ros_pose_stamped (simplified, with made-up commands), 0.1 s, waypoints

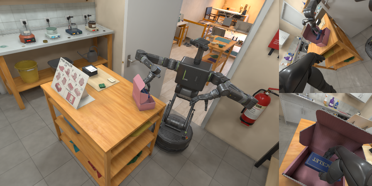R 445 -318 963, 18 19 -97, 72 -70 0, 44, tips 15 16 124, 23 75 125, 7 76 125, -10 43 56, -22 42 51. L 440 142 1022, 26 -2 -97, -1 100 -2, 96, tips 15 12 123, 21 -105 124, 4 -106 125, -12 -107 122, -28 -103 103. Base. Camera 1514 59 1807, -74 -29 -60, -44 89 11
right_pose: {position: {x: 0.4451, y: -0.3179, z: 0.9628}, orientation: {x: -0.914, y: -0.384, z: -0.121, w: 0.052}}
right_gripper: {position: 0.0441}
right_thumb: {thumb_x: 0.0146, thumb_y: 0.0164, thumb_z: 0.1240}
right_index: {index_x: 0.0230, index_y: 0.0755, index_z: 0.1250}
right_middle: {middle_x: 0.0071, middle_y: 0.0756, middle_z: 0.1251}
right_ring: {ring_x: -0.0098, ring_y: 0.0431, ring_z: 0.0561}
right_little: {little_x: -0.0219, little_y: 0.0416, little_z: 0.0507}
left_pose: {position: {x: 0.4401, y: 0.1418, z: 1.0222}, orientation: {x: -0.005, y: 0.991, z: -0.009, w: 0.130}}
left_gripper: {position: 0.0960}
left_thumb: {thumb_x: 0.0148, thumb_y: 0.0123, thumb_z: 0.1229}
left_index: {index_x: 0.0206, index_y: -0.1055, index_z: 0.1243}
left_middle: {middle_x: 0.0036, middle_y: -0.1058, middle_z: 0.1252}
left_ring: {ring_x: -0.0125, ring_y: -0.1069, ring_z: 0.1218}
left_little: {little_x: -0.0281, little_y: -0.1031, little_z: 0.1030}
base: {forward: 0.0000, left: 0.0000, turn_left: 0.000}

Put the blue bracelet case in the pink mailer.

right_pose: {position: {x: 0.4461, y: -0.3173, z: 0.9378}, orientation: {x: -0.914, y: -0.384, z: -0.120, w: 0.052}}
right_gripper: {position: 0.0298}
right_thumb: {thumb_x: 0.0161, thumb_y: 0.0372, thumb_z: 0.1203}
right_index: {index_x: 0.0227, index_y: 0.0649, index_z: 0.1231}
right_middle: {middle_x: 0.0062, middle_y: 0.0651, middle_z: 0.1219}
right_ring: {ring_x: -0.0099, ring_y: 0.0432, ring_z: 0.0561}
right_little: {little_x: -0.0214, little_y: 0.0412, little_z: 0.0510}
left_pose: {position: {x: 0.4401, y: 0.1421, z: 1.0221}, orientation: {x: -0.008, y: 0.992, z: -0.011, w: 0.129}}
left_gripper: {position: 0.0955}
left_thumb: {thumb_x: 0.0148, thumb_y: 0.0127, thumb_z: 0.1225}
left_index: {index_x: 0.0206, index_y: -0.1059, index_z: 0.1241}
left_ring: {ring_x: -0.0124, ring_y: -0.1072, ring_z: 0.1219}
left_little: {little_x: -0.0280, little_y: -0.1040, little_z: 0.1027}
base: {forward: 0.0000, left: -0.0007, turn_left: 0.000}
